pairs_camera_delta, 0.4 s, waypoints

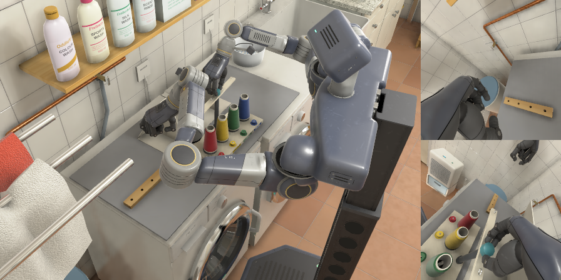R 27 -194 1634, 0 71 70, -61 56 -56, 21, tips 14 29 124, 24 65 125, 6 66 125, -10 43 56, -22 42 50. L -162 -21 1353, 0 72 70, 99 -11 12, 18, tips 17 -24 107, 17 -70 108, 6 -43 74, -10 -40 66, -21 -39 60. Base. Camera 1229, 0 -72 -70

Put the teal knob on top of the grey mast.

R: position x=+0 y=+1 z=-1 rotation rx=-0.2 ry=+33.4 rz=+33.0 grip=-15 thumb thumb_x=+2 thumb_y=+10 thumb_z=-2 index index_x=-1 index_y=-5 index_z=-1 middle middle_x=+1 middle_y=-6 middle_z=-2 ring ring_x=+0 ring_y=+0 ring_z=+0 little little_x=+0 little_y=+0 little_z=+0 | L: position x=+0 y=+0 z=+0 grip=+1 thumb thumb_x=+0 thumb_y=+0 thumb_z=+0 index index_x=+0 index_y=-1 index_z=-1 middle middle_x=+0 middle_y=+0 middle_z=-1 ring ring_x=+0 ring_y=+0 ring_z=-1 little little_x=+0 little_y=+0 little_z=+0
